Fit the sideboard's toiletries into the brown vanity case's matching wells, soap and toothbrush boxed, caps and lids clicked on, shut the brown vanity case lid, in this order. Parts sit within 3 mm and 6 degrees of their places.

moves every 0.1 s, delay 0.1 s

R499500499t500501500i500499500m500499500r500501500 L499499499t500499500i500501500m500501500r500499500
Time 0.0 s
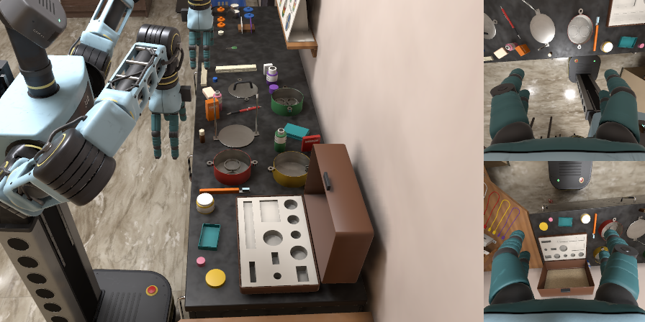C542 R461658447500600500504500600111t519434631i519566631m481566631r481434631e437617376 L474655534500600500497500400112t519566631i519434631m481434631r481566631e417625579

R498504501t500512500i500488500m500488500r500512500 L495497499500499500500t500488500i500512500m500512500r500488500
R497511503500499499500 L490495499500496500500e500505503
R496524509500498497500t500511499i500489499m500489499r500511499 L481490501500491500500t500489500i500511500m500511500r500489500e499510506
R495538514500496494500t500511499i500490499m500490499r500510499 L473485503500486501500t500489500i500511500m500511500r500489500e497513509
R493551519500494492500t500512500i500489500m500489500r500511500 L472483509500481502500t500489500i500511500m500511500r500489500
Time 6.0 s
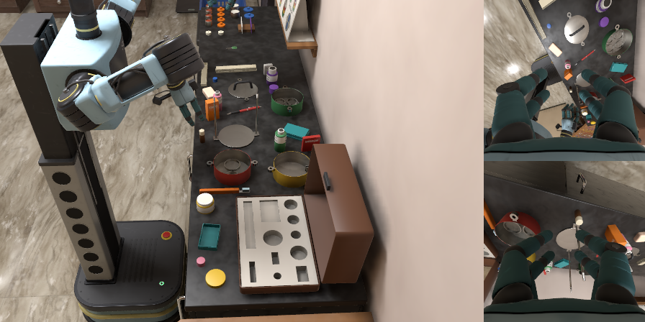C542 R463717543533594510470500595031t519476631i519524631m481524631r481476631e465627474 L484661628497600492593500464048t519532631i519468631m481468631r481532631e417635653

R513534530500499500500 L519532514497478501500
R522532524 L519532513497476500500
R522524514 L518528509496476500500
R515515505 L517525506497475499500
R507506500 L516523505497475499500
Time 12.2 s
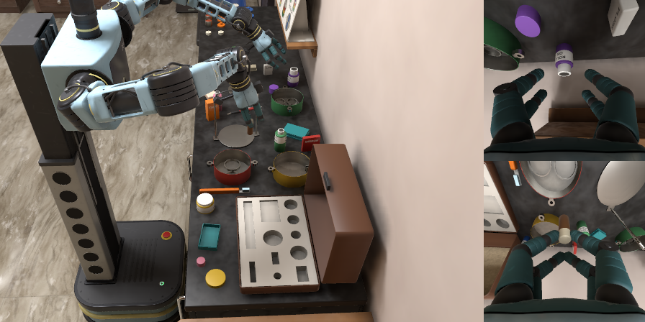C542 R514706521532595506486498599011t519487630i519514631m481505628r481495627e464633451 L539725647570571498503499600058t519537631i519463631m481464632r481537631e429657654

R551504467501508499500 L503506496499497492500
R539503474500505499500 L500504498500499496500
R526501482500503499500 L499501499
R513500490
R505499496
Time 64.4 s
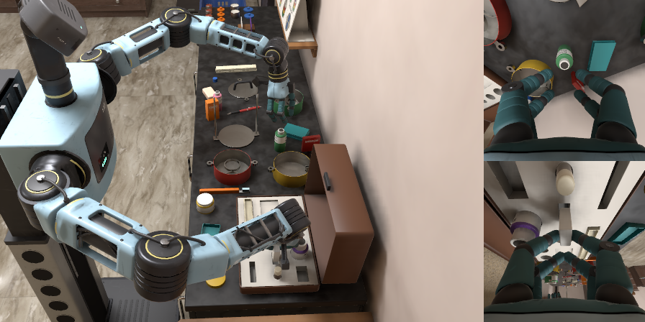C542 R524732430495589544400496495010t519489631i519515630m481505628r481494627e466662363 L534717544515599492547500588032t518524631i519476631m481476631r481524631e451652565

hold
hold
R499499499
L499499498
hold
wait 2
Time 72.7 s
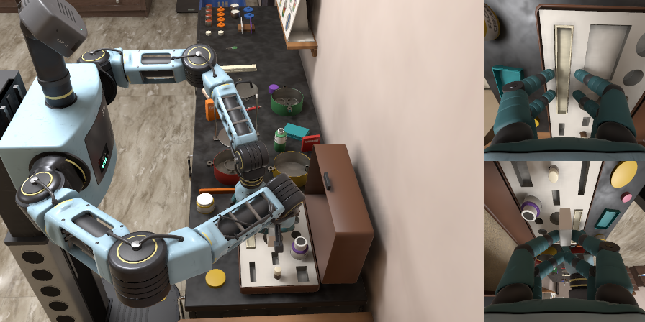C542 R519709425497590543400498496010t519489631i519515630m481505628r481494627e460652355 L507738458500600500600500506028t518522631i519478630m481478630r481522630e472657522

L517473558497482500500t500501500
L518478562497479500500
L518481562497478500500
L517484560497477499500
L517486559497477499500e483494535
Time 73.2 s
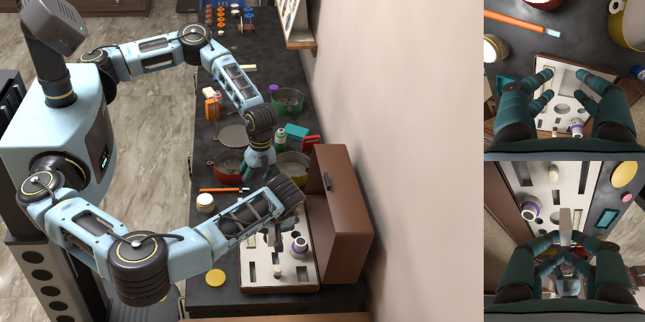C542 R519709425497590543400498496010t519489631i519515630m481505628r481494627e460652355 L515727481501600495595500531031t518524631i519476631m481476631r481524631e467652541

L517488558497476498500e483494531
L517490557497476498500
L517490557497476498500
L517492559497476498500
L518493561498477497500
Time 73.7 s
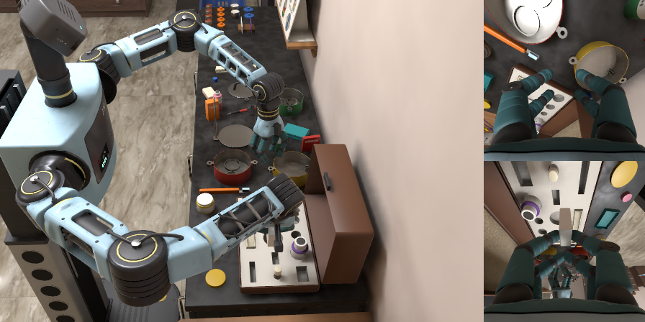C542 R519709425497590543400498496010t519489631i519515630m481505628r481494627e460652355 L522722505506599491579501562031t518524631i519476631m481476631r481524631e459650555

L519495563498478497500
L519497564499479497500
L518503561499481498500
L516510554499485498500
L511514541500490498500
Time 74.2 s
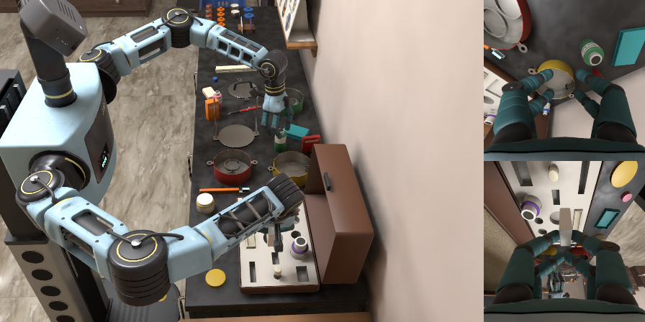C542 R519709425497590543400498496010t519489631i519515630m481505628r481494627e460652355 L531720532513599490555501584031t518524631i519476631m481476631r481524631e453652563

L507514525500494498500
L502510512
hold
hold
L499500499
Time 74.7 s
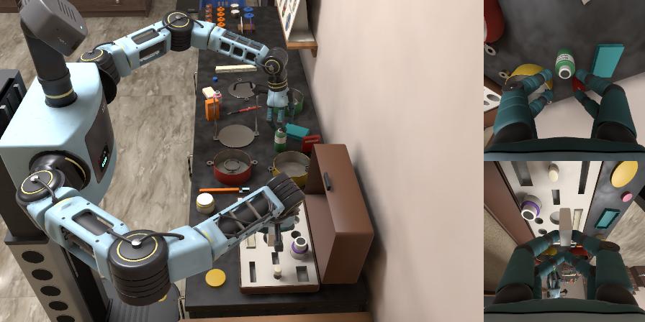C542 R519709425497590543400498496010t519489631i519515630m481505628r481494627e460652355 L534726543515598491546501589031t518524631i519476631m481476631r481524631e452655565

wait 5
L498499499
L498499498
hold
hold
hold
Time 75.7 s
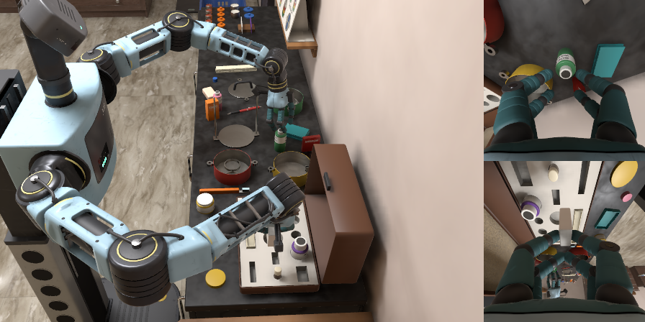C542 R519709425497590543400498496010t519489631i519515630m481505628r481494627e460652355 L534726543515598491546501589031t518524631i519476631m481476631r481524631e452655565

Lt500505500i500495500m500496500r500505500
hold
hold
Lt500501500
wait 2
L498501501
L498505503501500500500
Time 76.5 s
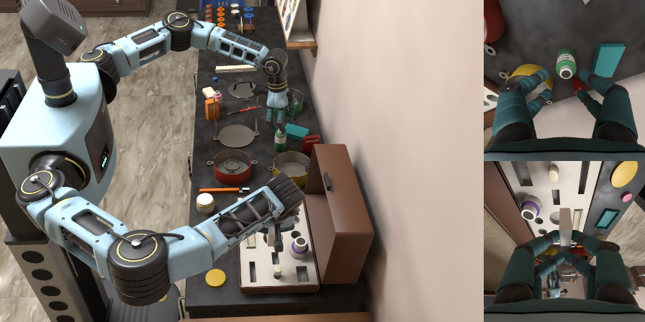C542 R519709425497590543400498496010t519489631i519515630m481505628r481494627e460652355 L534726543515598491546501589041t518529631i519471631m481472631r481529631e452655565

L497513504
L498520503
L498525501
L498526500
L499521500
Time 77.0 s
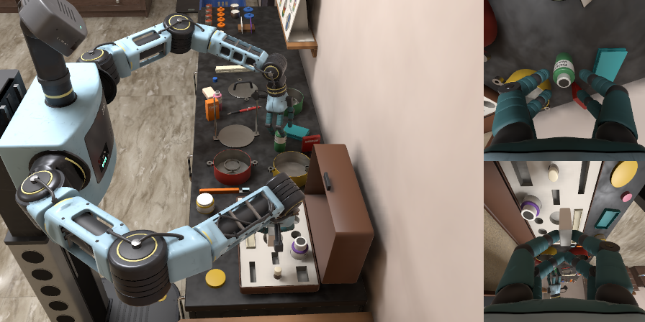C542 R519709425497590543400498496010t519489631i519515630m481505628r481494627e460652355 L534732544515599492546500589041t518529631i519471631m481472631r481529631e453657564

L499514500
hold
hold
hold
hold
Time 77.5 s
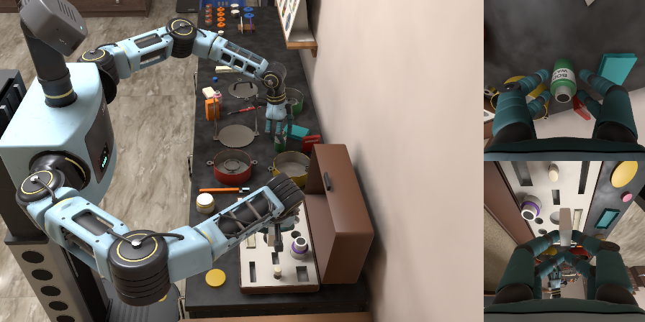C542 R519709425497590543400498496010t519489631i519515630m481505628r481494627e460652355 L534738544515599492546500589041t518529631i519471631m481472631r481529631e453660564

R499500500499500500500 Lt500488500i500512500m500512500r500488500
R499500500499500499500
R499500501498500499500 Lt500488500i500512500m500512500r500488500
Lt500497499i500504499m500505499r500496499
Lt500494497i500510496m500510496r500491496
Lt500489495i500518492m500519491r500482492
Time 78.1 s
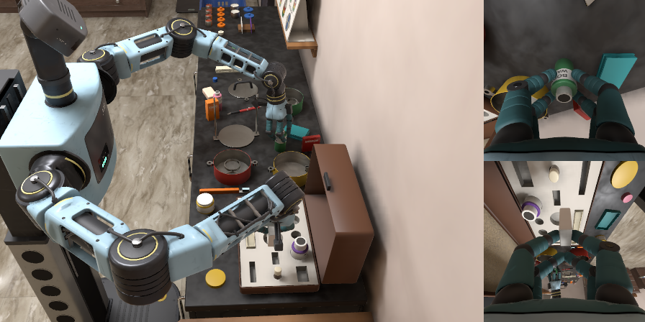C542 R519709425497591542400499496010t519489631i519515630m481505628r481494627e460652355 L534738544515599492546500589020t518517631i519482631m481482632r481518631e453660564

Lt500488495i500518492
Lt500492497i500513495m500513494r500488495
Lm500512495
L498498499
L496493499
L494486497500499500500e497490502
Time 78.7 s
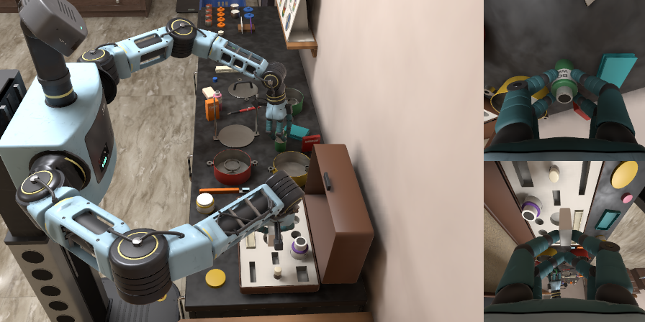C542 R519709426497591542400499496010t519489631i519515630m481505628r481494627e460652355 L534738544515599492546500589016t519516630i519484630m481485630r481516630e453660564

L488474489500498500500
L483464479500497500500
L481460464500496500500t500491497i500514495m500514495r500487495
L485462451500495500500t500489496i500516493m500516493r500484493
L491470440500494500500t499488495i500518492m500518492r500482492
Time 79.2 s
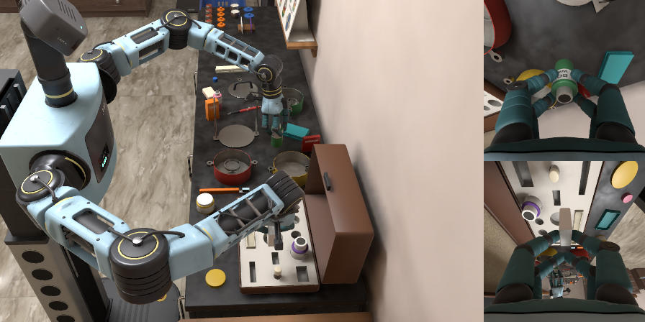C542 R519709426497591542400499496010t519489631i519515630m481505628r481494627e460652355 L529727538516598493544500590016t519516630i519484630m481485630r481516630e450653567

L498478433500493501500t499487495i500519491m500519491r500481492
L504486429500492501500
L507491429500492500500r500482492e531491457
L510496429499492500500
L511500429499492500500
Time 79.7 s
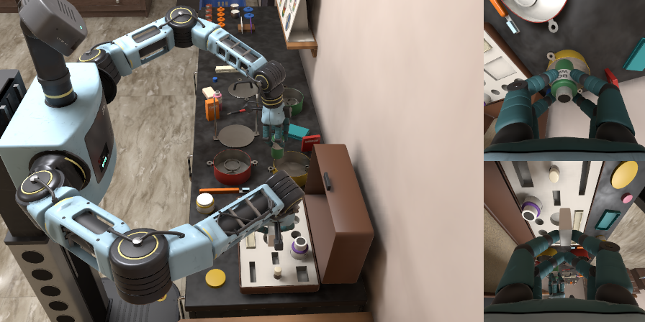C542 R519709425497591541400499496010t519489631i519515630m481505628r481494627e460652355 L529719511516599495534499594015t519515630i519484630m481485630r481514629e458648556

L513505430499493500500
L514510432499494499500
L513518440500495499500
L511523450500496499500
L507522467500497499500
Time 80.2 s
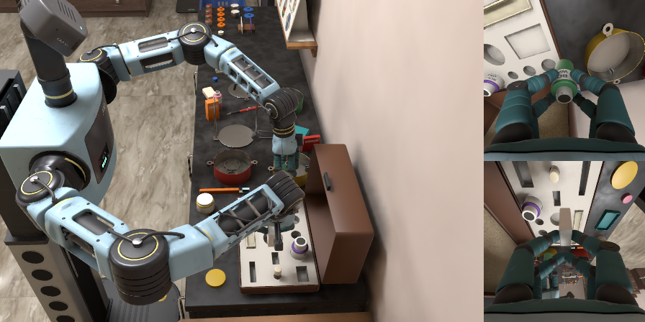C542 R519709425497591542400499496010t519489631i519515630m481505628r481494627e460652355 L535721482516599496524500597015t519515630i519484630m481485630r481514629e469650533

L504517483
L501509495
L500504500
hold
L499500501
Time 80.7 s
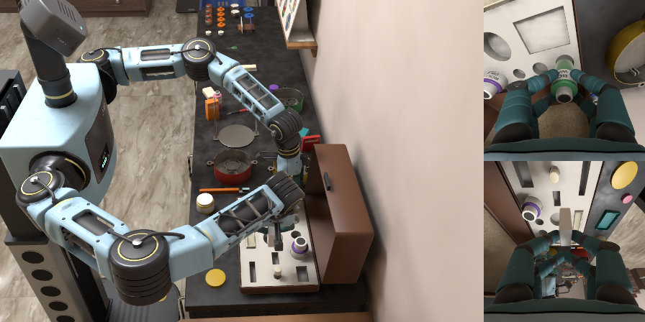C542 R519709425497591542400499496010t519489631i519515630m481505628r481494627e460652355 L537728473517599497521499598015t519515630i519484630m481485630r481514629e471655523

hold
hold
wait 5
L498499502
hold
hold
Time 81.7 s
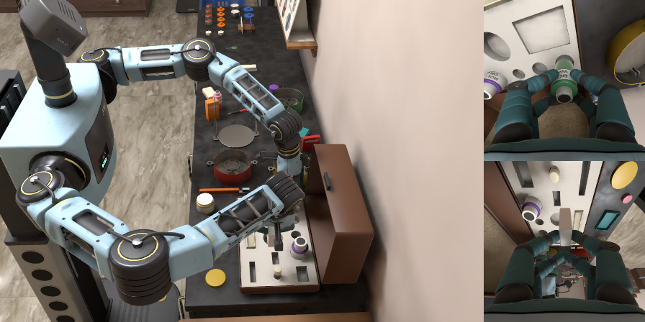C542 R519709425497591542400499496010t519489631i519515630m481505628r481494627e460652355 L538729473517599497521499598015t519515630i519484630m481485630r481514629e471655523

hold
L499499501
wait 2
L498500501499500501500
L498502501499500502500
L498502502
L498502501
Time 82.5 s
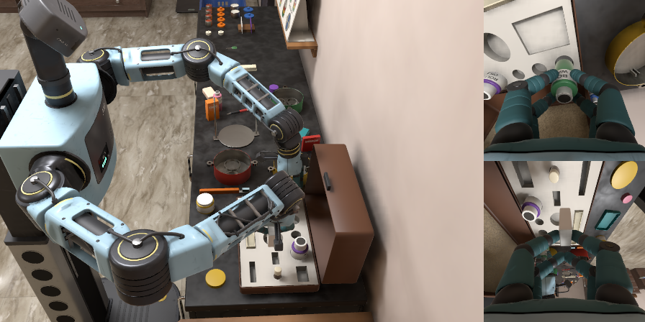C542 R519709425497591542400499496010t519489631i519515630m481505628r481494627e460652355 L537729473515599496521500598015t519515630i519484630m481485630r481514629e471656524

L498503501500500501500
L498506501
L498511501
L499515501i501519492m501519492r501483493
L499514501
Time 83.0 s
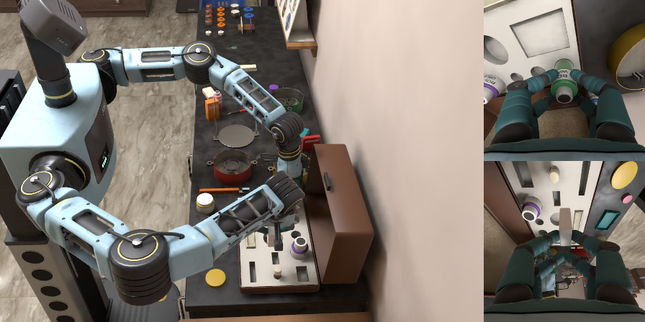C542 R519709425497591542400499496010t519489631i519515630m481505628r481494627e460652355 L537732473514599496521501598015t519515630i519484630m481485630r481514629e472657523

L499511501
L498506500i501519492m501519492r501483493
Li501519491m501519491r501483492
L498500501i501519491m501519491r501483492
Li501519491m501519491r501483492
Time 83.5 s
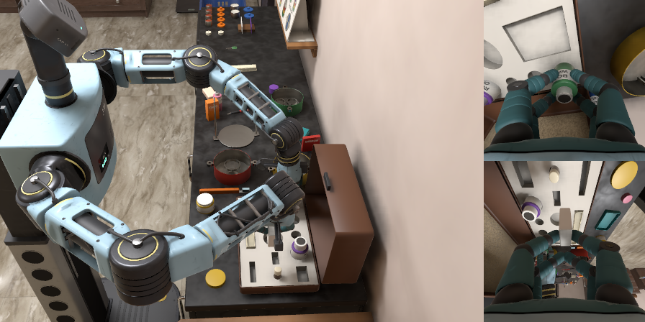C542 R519709425497591542400499496010t519489631i519515630m481505628r481494627e460652355 L537736473514599496521501598015t519515630i519484630m481485630r481515630e472660522

Li501519492m501519492r501483493
Li501519492m501519492r501483493
Li501519491m501519491r501483492
Lt499491496i501515494m501514494r501487494
Lt500497499i500505498m500505498r500495498
Lt500501500i500499500m500499500r500501500
L499500501t500503500i500497500m500497500r500503500
Lt500505500i500496500m500495500r500504500
Lt500510501i500490501m500489501r500511501
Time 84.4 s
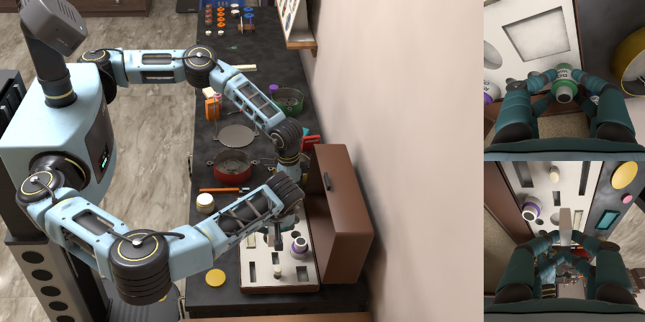C542 R519709425497591542400499496010t519489631i519515630m481505628r481494627e460652355 L537736473514599496521501598019t519518630i519482630m481483630r481517630e472660522

Lt500510501i500488501m500489501r500512501
Lt500506501i500493501m500493501r500508501
Lm500497500
hold
R499500501 L498498501
R500506502 L498494501
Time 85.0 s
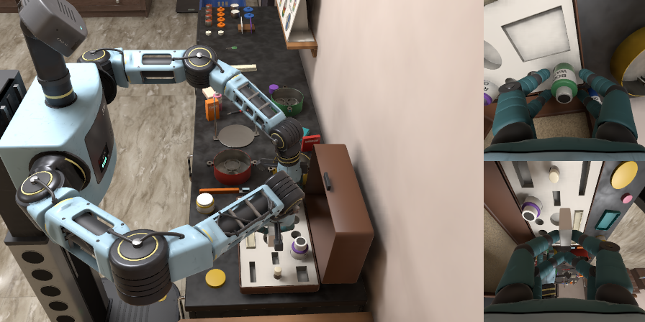C542 R519709425497591542400499496010t519489631i519515630m481505628r481494627e460652355 L537736473514599496521501598040t519528631i519472631m481472631r481528631e472660522

R502514505 L498487501
R505529509499500499500 L498476503
R508541512e514515516 L497466507
R508548513e514516518 L495460519
R507547511 L491459532500501499500e492474533
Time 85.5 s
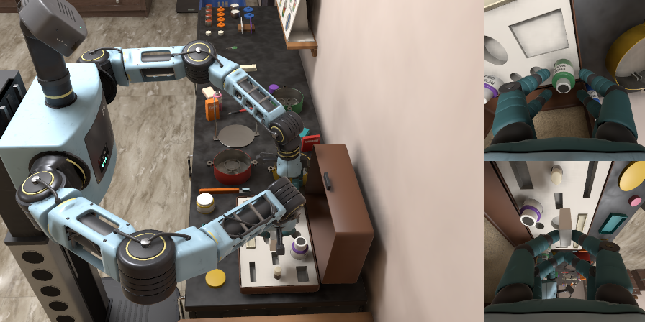C542 R521717428497591541400499496010t519489631i519515630m481505628r481494627e463655358 L537730474514599496521500598040t519528631i519472631m481472631r481528631e471656524

R504536508 L487463547500502499500e486476546
R502523505 L485466557500503499500e481476551
L483471563500503500500
R499504501 L483474566500504500500
L482477567500504499500
